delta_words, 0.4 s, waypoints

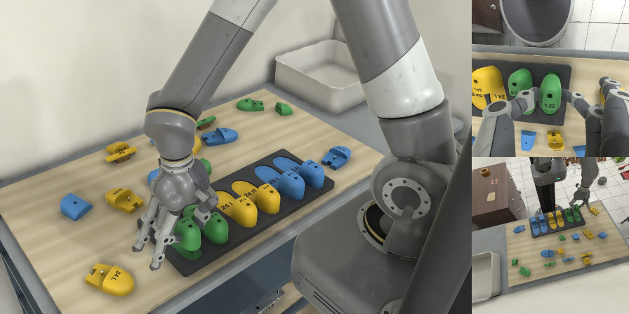R -77 687 687, 7 100 6, -76 9 -64, 35, tips 0 -30 175, 30 99 175, 0 28 178, -30 102 174. Base. Camera 781, 2 59 81, 100 -3 0

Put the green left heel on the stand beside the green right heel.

R right 2 down 9 away 1 tipnear 1 close 15t500528489i500500500m500458480r500506496 B500500500
